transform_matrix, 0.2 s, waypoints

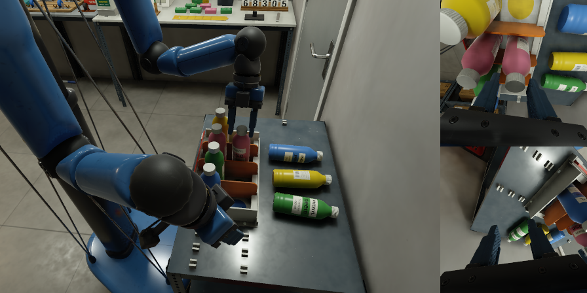R 416 -300 1054, 32 29 -90, -67 74 0, 46. L 427 4 1028, -4 -34 -94, 99 -12 0, 46. Base. Camera 442 -555 1517, -9 71 -70, 99 12 -2
right matrix: -0.669 -0.669 0.324 0.416 -0.603 0.743 0.289 -0.300 -0.434 -0.002 -0.901 1.054; gripper: 0.046
left matrix: 0.116 0.992 -0.040 0.427 0.933 -0.123 -0.339 0.004 -0.342 0.002 -0.940 1.028; gripper: 0.046
base: 0.000 0.000 0.000

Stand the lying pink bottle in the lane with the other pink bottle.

left matrix: -0.041 0.999 0.017 0.427 0.939 0.044 -0.341 0.005 -0.341 0.002 -0.940 1.028
